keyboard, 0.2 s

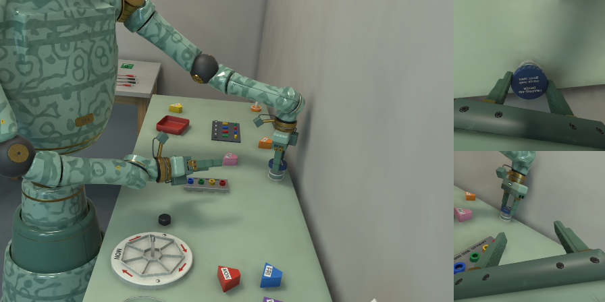R 15 567 1071, 91 2 41, 35 -57 -74, 85. L 231 637 1258, -1 100 0, 30 0 95, 59. Base. Camera 688, 5 44 90, 99 -11 0

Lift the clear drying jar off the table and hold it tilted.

L> x10
